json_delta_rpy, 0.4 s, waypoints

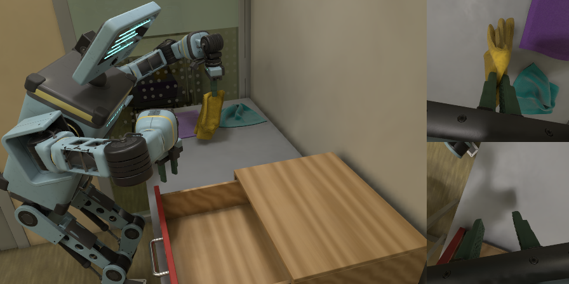R 366 -102 108, -1 0 -100, 51 86 0, 44. L 486 319 231, -1 0 -100, -33 94 1, 7. Base. Camera 637 -1071 793, -10 86 -50, 99 9 -5

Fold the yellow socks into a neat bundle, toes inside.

{"left": {"position": {"x": 2.9, "y": -9.6, "z": -9.0}, "rotation": {"roll": 1.1, "pitch": 0.3, "yaw": 0.0}, "grip": 0.05}, "base": {"forward": -0.1, "left": 0.0, "turn_left": 0.0}}
